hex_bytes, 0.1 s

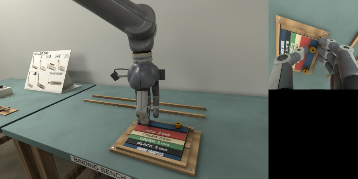R 20 243 460, 0 100 0, 21 0 98, 28, tips 0 -27 176, 30 24 178, 0 24 179, -30 24 178. Base. Camera 302, -3 31 95, 100 8 0

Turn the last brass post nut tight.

8098038077FD803566D14800800800800800800800800800800800800800800800
